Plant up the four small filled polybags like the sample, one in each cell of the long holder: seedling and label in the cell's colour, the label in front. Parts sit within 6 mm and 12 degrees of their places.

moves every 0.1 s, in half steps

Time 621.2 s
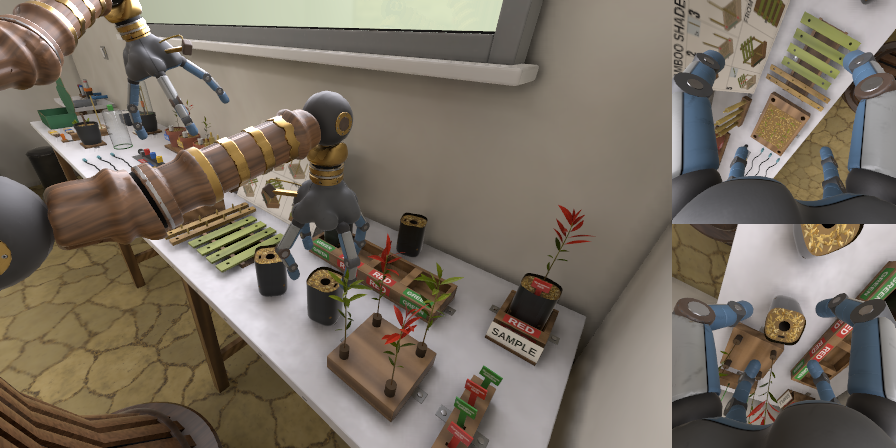C532 R497602381499600500584501554116t500433678i568500679m500568678r431500679e420539311 L404548461524595522550508414195t500610679i610500679m500390679r390500679e382514347

R497568500t500511500i488500500m500488500r512500500
R498562499t500511500i488500500m500488500r512500500
R498552499t500511500i488500500m500489500r512500500
R496540499t500511500i488500500m500489500r512500500
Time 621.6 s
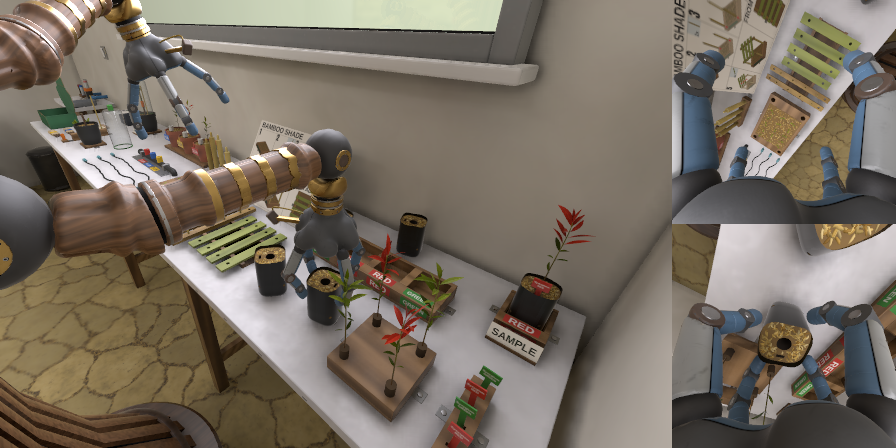C532 R497616381499600500584501554087t500448678i554500679m500554679r446500679e420539311 L404548461524595522550508414195t500610679i610500679m500390679r390500679e382514347

R496528499t500511500i488500500m500489500r512500500
R497514500t500509500i489500500m500489500r511500500
Rt500501499i497500499m500497499r503500498
Rt500505497i491500496m500491496r510501496
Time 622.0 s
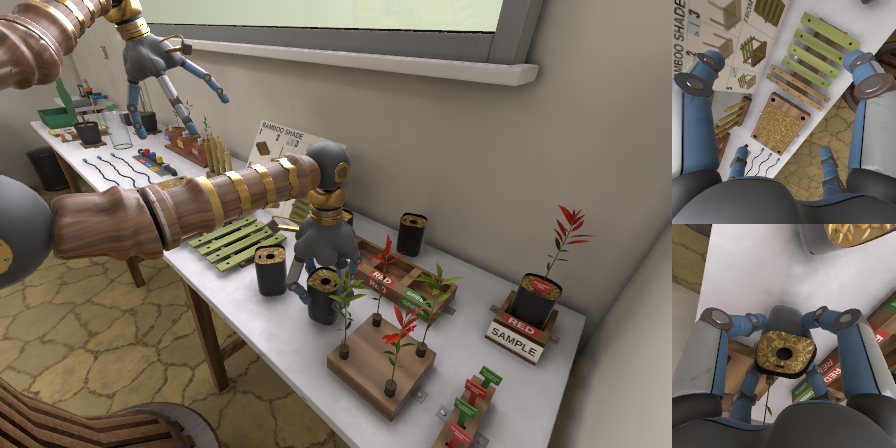C532 R497619381500600500584500554073t500454679i547500680m500547679r453499680e420539311 L404548461524594522550508414195t500610679i610500679m500390679r390500679e382514347

Rt500510495i485500493m500484493r516501493
hold
Rt500509497i486500495m500485495
hold
